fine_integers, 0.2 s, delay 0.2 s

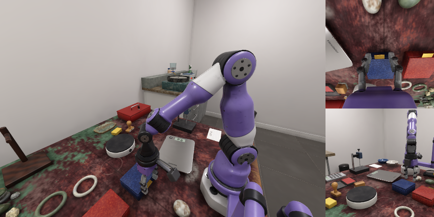R 218 141 56, 0 0 -100, -1 100 0, 44. Camera 50 322 442, 49 -77 -40, -84 -54 0
21783,14138,5604,137,-31377,76,4382

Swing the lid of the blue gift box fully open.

21822,14071,3583,131,-31389,69,4326
